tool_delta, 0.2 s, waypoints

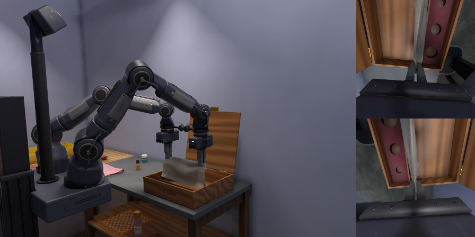R 93 336 1192, 1 100 1, 69 -1 73, 5. L -56 335 1330, 1 100 2, -69 1 -73, 5. Base. Camera 494, 0 12 99, 100 3 0

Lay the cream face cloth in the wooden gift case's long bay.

R500509547493500500495 L499491549507500500495 B500500500
